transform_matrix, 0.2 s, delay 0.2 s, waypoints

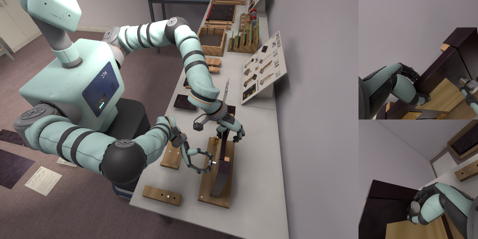R 520 -140 220, 100 1 -2, 0 -76 -65, 33, tips 12 17 104, 21 63 106, 6 62 105. L 570 -61 278, 0 0 -100, -100 0 0, 37, tips 13 -15 105, 18 -63 105, 4 -64 105. Base. Camera 516 -396 795, -20 58 -79, 96 26 -6
right matrix: 0.023 -0.005 1.000 0.520 -0.646 -0.764 0.011 -0.140 0.763 -0.646 -0.021 0.220; gripper: 0.033; thumb: 0.012 0.017 0.104; index: 0.021 0.063 0.106; middle: 0.006 0.062 0.105
left matrix: 0.000 -1.000 -0.001 0.570 -1.000 0.000 0.001 -0.061 -0.001 0.001 -1.000 0.278; gripper: 0.037; thumb: 0.013 -0.015 0.105; index: 0.018 -0.063 0.105; middle: 0.004 -0.064 0.105
base: 0.000 0.000 0.000

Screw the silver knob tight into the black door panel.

right matrix: 0.022 0.011 1.000 0.520 0.184 -0.983 0.007 -0.138 0.983 0.184 -0.024 0.219; gripper: 0.023; thumb: 0.012 0.022 0.104; index: 0.020 0.057 0.106; middle: 0.005 0.058 0.105
left matrix: 0.000 -1.000 -0.004 0.574 -1.000 0.000 -0.005 -0.061 0.005 0.004 -1.000 0.278; gripper: 0.022; thumb: 0.014 -0.030 0.102; index: 0.018 -0.064 0.105; middle: 0.004 -0.065 0.105
base: 0.000 0.000 0.001
